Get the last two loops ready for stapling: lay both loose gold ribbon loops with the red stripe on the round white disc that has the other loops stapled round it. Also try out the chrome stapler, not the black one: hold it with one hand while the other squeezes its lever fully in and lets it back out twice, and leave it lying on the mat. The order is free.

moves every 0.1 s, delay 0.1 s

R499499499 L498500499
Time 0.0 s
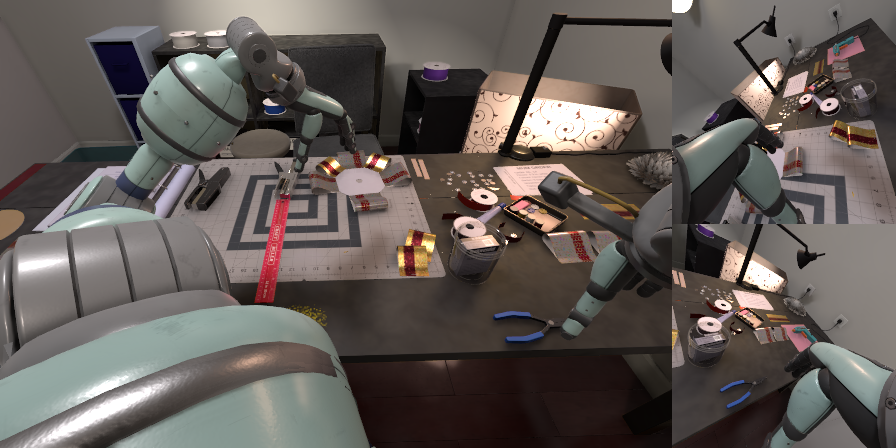C542 R571574300501600500580499560096t515488623i521606624m504606625r487607622e607531225 L493573378500600501420501441096t515512623i521394624m504394625r487393622e413573334

R499497499 L499497499
R499491499e501496499 L499491499e502483506
R499483499e501487499 L499483499e501475505
R498476499e501480499 L499476499e501468506
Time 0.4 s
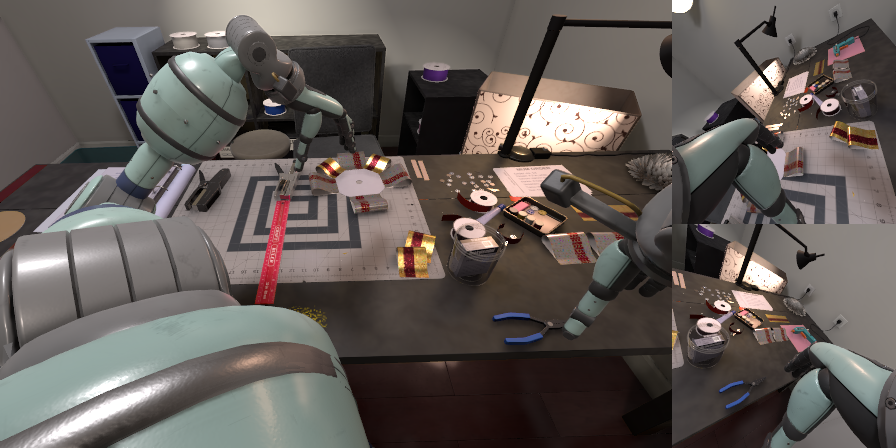C542 R571574300500600500580500560096t515488623i521606624m504606625r487607622e607532225 L493572378500600501420500441096t515512623i521394624m504394625r487393622e413574335

R498473499e501479499 L498472498e502466508
R498475499e501481499 L498474498e502468507
R499476499e501481499 L499476499e502468507
R499479499e501483499 L499479499e502470506
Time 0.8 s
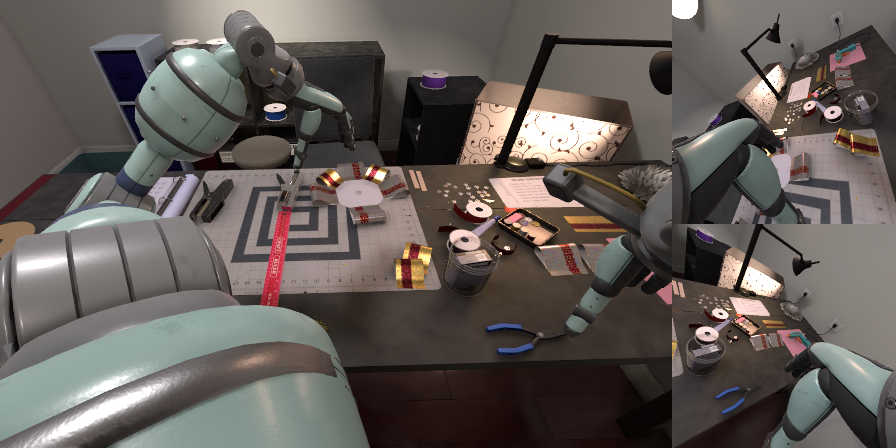C542 R571573300500600500580500560096t515488623i521606624m504606625r487607622e607531225 L493571378500600501420500441096t515512623i521394624m504394625r487393622e413574335

R499479499e501484499 L499480499e501470506
R498480499e501485499 L499480499e501471506
R498481499e501485499 L499481499e502472506
R498484499e502487499 L499484499e501474504
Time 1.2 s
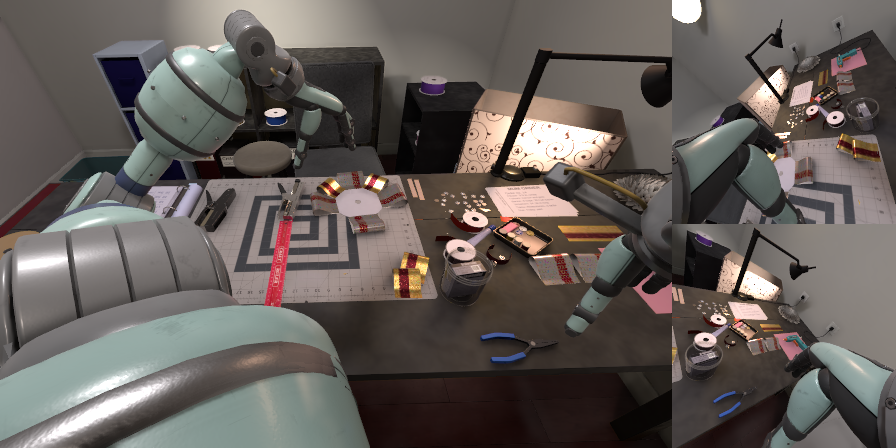C542 R571572300500600500580500560096t515488623i521606624m504606625r487607622e606531225 L493571378500600501420500441096t515512623i521394624m504394625r487393622e413573335

R499491499e502493499 L499491499e501479503
hold
hold
hold
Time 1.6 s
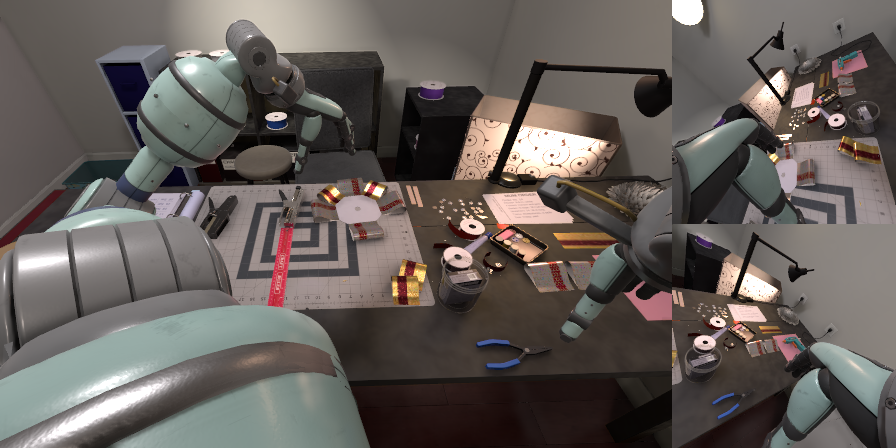C542 R571575300500600500580500560096t515488623i521606624m504606625r487607622e607531225 L493574378500600501420500441096t515512623i521394624m504394625r487393622e412574334

hold
L503505496500497500500t500499500i500501500m500501500r500501500
L510514494500494500500t500496501i500504501m500504500r500504500
L518525491500489500500t500493501i500507501m500507500r500508500
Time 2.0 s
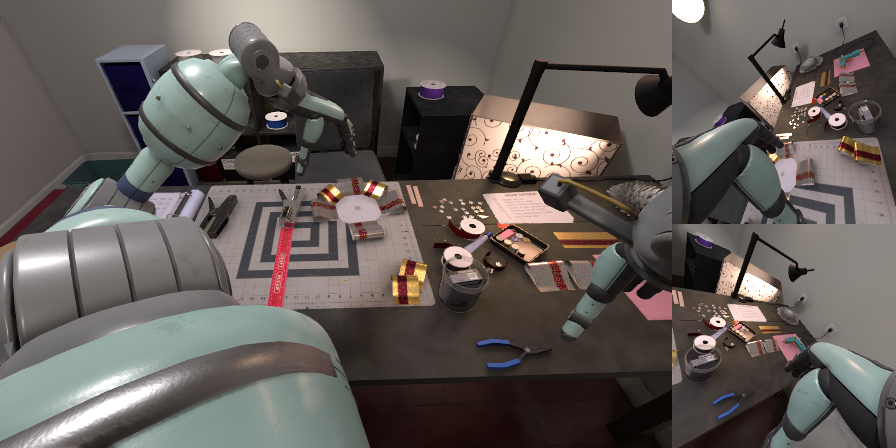C542 R571575300500600500580500560096t515488623i521606624m504606625r487607622e607531225 L495575377500600501421500438096t515511623i521396625m504394625r487394622e412574334

L524534489500486500500t500492501i500507501m500510500r500509500
L527540487500484500500t500494500i500506500m500505500r500505500
L528540487500483499500t500495500i500504500m500505500r500505500
L522533488501486499500i500501500m500501500e510466523
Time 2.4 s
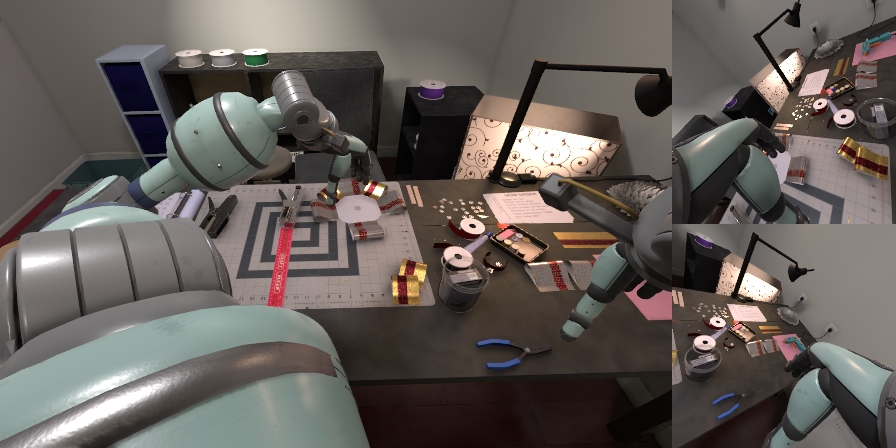C542 R571574300500600500580499560096t515488623i521606624m504606625r487607622e607531224 L506590373499600500436500423083t515502624i521405626m504404625r488403622e413573335

L515525491501490499500t500490501i500505501m500504500
L511522492500491500500t500499500i500499500m500501500e517478521
L510522494500490500500i500501500m500501500e523497517
L516527493500488499500i500499499e534525511
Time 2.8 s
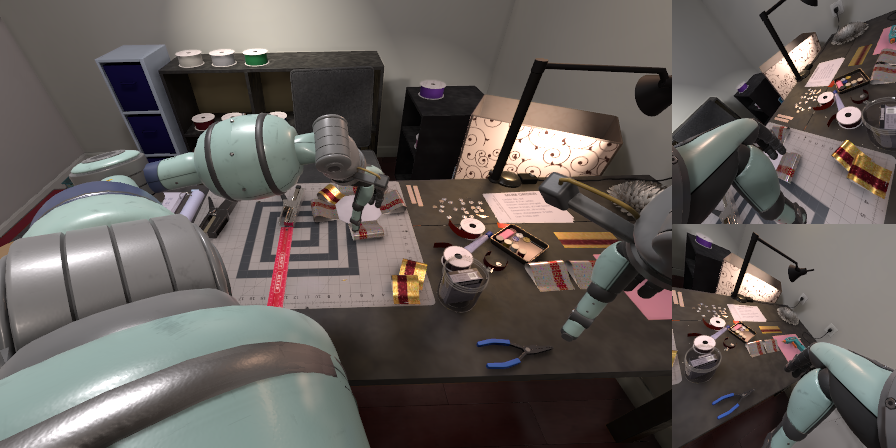C542 R571574300500600500580499560096t515488623i521606624m504606625r487607622e607531225 L514602370499600501450500413075t515497625i521406626m504407625r488406622e416565341

L523533490500486499500e546550504
L529538487500485499500t500501500e555562498
L531543485500484500500e559562491
L531543484500483500500e558556486
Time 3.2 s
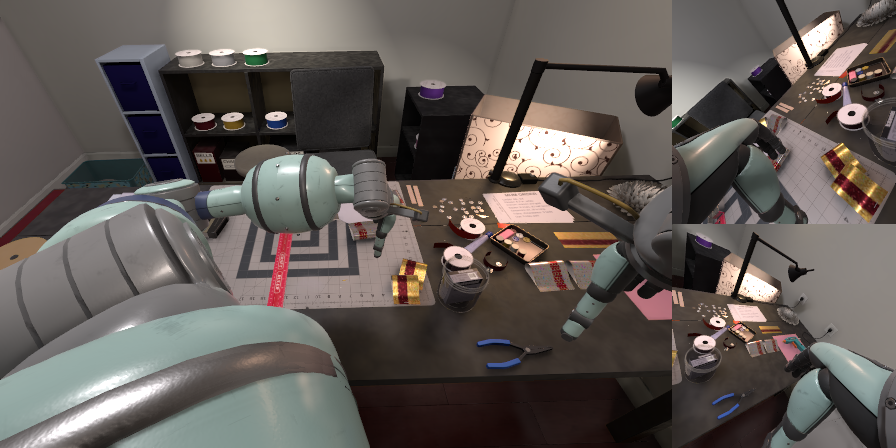C542 R571574300500600500580499560096t515488623i521606624m504606625r487607622e607531224 L525617367500600501470501405078t515499624i521407625m504407625r488406622e430578343

L529540485500484500500
R498499499 L524534488500487500500
L516524491500491500500
L508514495500494499500
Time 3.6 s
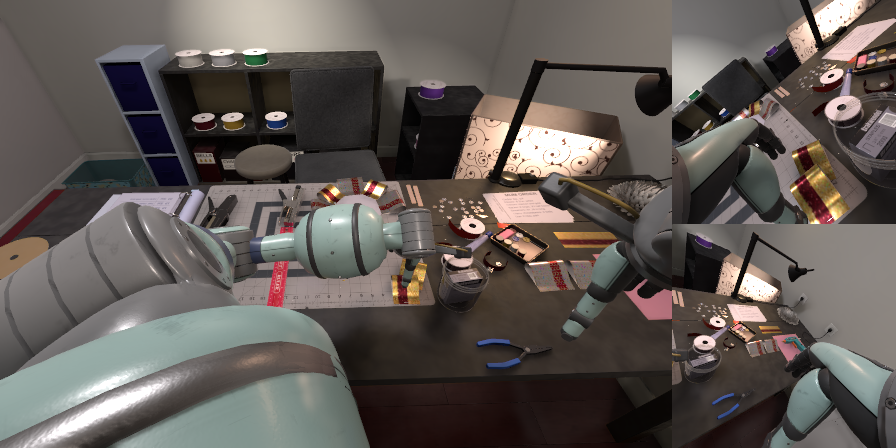C542 R571574300500600500580499560096t515488623i521606624m504606625r487607622e606531225 L536633362499600500491500400078t515500624i521406625m504407625r488406622e449597337

hold
hold
L498499499
hold
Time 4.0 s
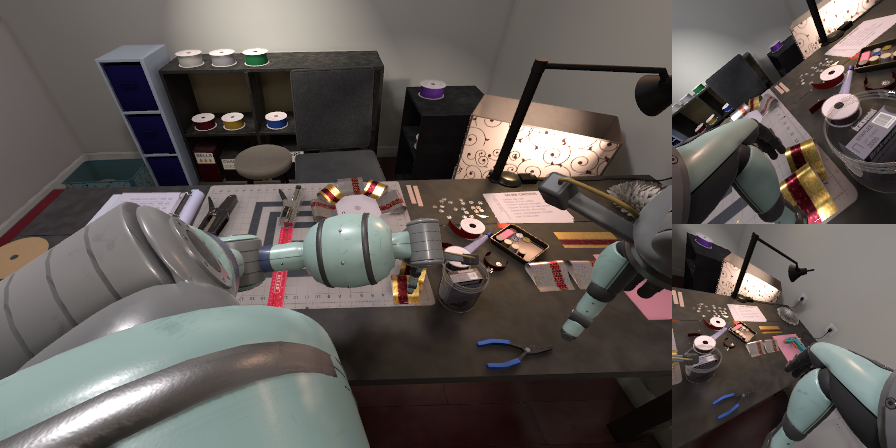C542 R571574300500600500580499560096t515488623i521606624m504606625r487607622e607531225 L538635361500600500494500400078t515500624i521406625m504407625r488406622e452600335

hold
hold
L498499499
hold
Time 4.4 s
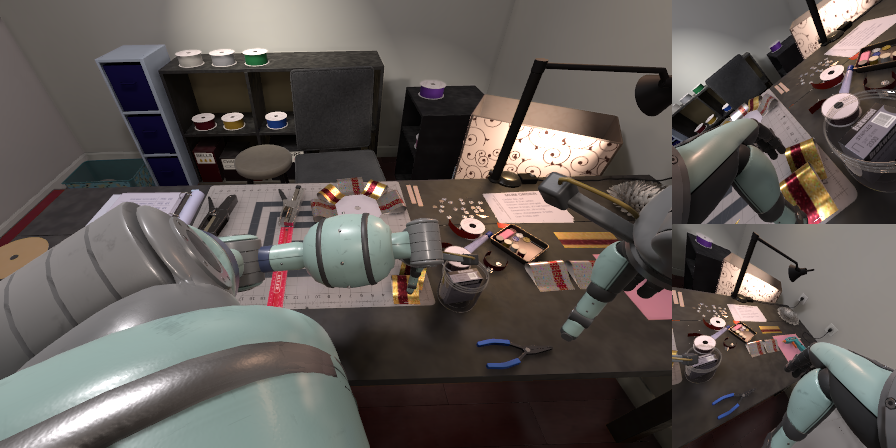C542 R571574300500600500580500560096t515488623i521606624m504606625r487607622e606531225 L538635361500600500494500400078t515500624i521406625m504407625r488406622e452600335

L498498499
hold
hold
L499506501t500498500i500503500m500502500r500502500
